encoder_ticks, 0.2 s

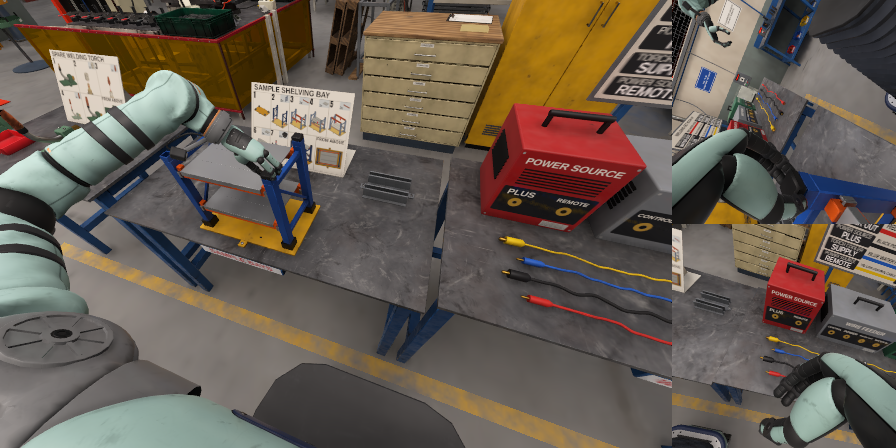R joints 101 121 -64 129 -89 101 -145, 304 -315 1206, -24 44 -86, 86 -31 -40, 24, tips 13 21 105, 18 58 105, 4 58 105. L joints 39 79 -22 97 143 -85 -53, 473 325 1039, 28 -8 -95, 4 100 -7, 20, tips 12 -22 104, 17 -54 105, 4 -54 105. Torso joints 271. Base. Head 19 46. Camera 118 26 1393, 59 23 -78, 33 -94 -3
3195,3422,1320,3519,1031,3193,397,24,13,21,105,18,58,105,4,58,105,2490,2946,1793,3150,3680,1078,1446,20,12,-22,104,17,-54,105,4,-54,105,271,0,0,2048,2265,2570

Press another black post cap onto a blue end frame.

3194,3420,1321,3518,1030,3193,398,24,13,21,104,17,58,105,4,58,104,2480,2938,1791,3146,3670,1082,1436,5,18,-59,86,16,-31,95,4,-41,99,271,0,0,2048,2265,2570
